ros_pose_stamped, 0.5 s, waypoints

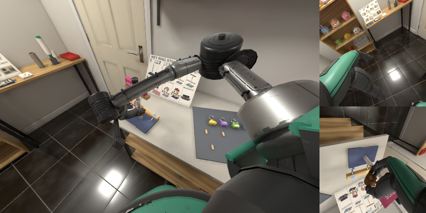R 424 -94 1017, 29 -83 -47, 55 55 -63, 32, tips 15 23 124, 24 70 125, 6 69 125, -10 41 59, -21 41 54. L 253 463 1276, 11 -17 -98, -82 -57 1, 96, tips 15 12 123, 21 -106 124, 4 -106 125, -13 -107 122, -28 -104 102. Base. Head -25 43. Camera 98 -35 1380, 63 -31 -71, -42 -91 2
right_pose: {position: {x: 0.4243, y: -0.0937, z: 1.0174}, orientation: {x: 0.184, y: 0.838, z: -0.437, w: 0.271}}
right_gripper: {position: 0.0321}
right_thumb: {thumb_x: 0.0152, thumb_y: 0.0226, thumb_z: 0.1240}
right_index: {index_x: 0.0238, index_y: 0.0700, index_z: 0.1254}
right_middle: {middle_x: 0.0062, middle_y: 0.0693, middle_z: 0.1248}
right_ring: {ring_x: -0.0099, ring_y: 0.0415, ring_z: 0.0594}
right_little: {little_x: -0.0213, little_y: 0.0405, little_z: 0.0540}
left_pose: {position: {x: 0.2527, y: 0.4629, z: 1.2763}, orientation: {x: 0.882, y: -0.460, z: 0.088, w: 0.049}}
left_gripper: {position: 0.0960}
left_thumb: {thumb_x: 0.0150, thumb_y: 0.0120, thumb_z: 0.1231}
left_index: {index_x: 0.0211, index_y: -0.1057, index_z: 0.1242}
left_middle: {middle_x: 0.0040, middle_y: -0.1062, middle_z: 0.1253}
left_ring: {ring_x: -0.0126, ring_y: -0.1069, ring_z: 0.1215}
left_little: {little_x: -0.0281, little_y: -0.1044, little_z: 0.1022}
base: {forward: 0.0000, left: 0.0000, turn_left: 0.000}
head: {pan: -0.435, tilt: 0.748}

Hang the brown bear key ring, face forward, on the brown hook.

right_pose: {position: {x: 0.4578, y: -0.0784, z: 1.0174}, orientation: {x: 0.377, y: 0.743, z: -0.365, w: 0.416}}
right_gripper: {position: 0.0164}
right_thumb: {thumb_x: 0.0153, thumb_y: 0.0290, thumb_z: 0.1231}
right_index: {index_x: 0.0237, index_y: 0.0664, index_z: 0.1245}
right_middle: {middle_x: 0.0062, middle_y: 0.0666, middle_z: 0.1240}
right_ring: {ring_x: -0.0099, ring_y: 0.0424, ring_z: 0.0579}
right_little: {little_x: -0.0215, little_y: 0.0415, little_z: 0.0523}
left_pose: {position: {x: 0.2533, y: 0.4629, z: 1.2771}, orientation: {x: 0.882, y: -0.460, z: 0.087, w: 0.055}}
base: {forward: 0.0002, left: -0.0010, turn_left: 0.000}
head: {pan: -0.440, tilt: 0.729}
